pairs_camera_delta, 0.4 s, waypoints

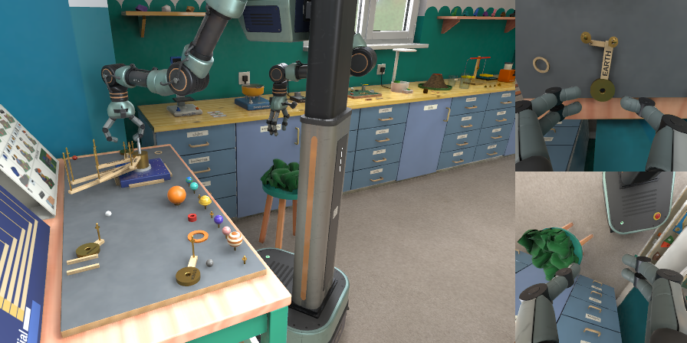R 90 -178 1525, 1 91 42, -59 34 -73, 60, tips 0 -39 146, 12 38 146, -12 38 146. L -479 -112 1307, 0 92 39, -93 15 -35, 51, tips 0 34 132, 12 -34 132, -12 -33 133. Base. Camera 477, 1 -92 -39

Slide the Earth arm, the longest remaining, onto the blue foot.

R: position x=+1 y=+0 z=+0 grip=+1 thumb thumb_x=+0 thumb_y=+0 thumb_z=+0 index index_x=+0 index_y=+1 index_z=+0 middle middle_x=+0 middle_y=+1 middle_z=+0 | L: position x=-7 y=+5 z=+7 rotation rx=+0.1 ry=-0.6 rz=+0.4 grip=-1 thumb thumb_x=+0 thumb_y=+0 thumb_z=+0 index index_x=+0 index_y=+0 index_z=+0 middle middle_x=+0 middle_y=+0 middle_z=+0
